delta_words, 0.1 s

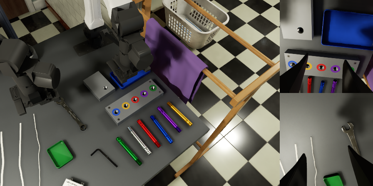R -321 696 416, -2 100 -1, 87 2 49, 75. L -36 685 524, 0 100 -4, 84 2 54, 63. Camera 799, 3 85 53, 100 -4 0

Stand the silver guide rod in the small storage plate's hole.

R left 22 up 6 near 14 tipaway 0 L right 14 down 1 near 38 tipnear 3 ccw 1 tipright 2 close 8
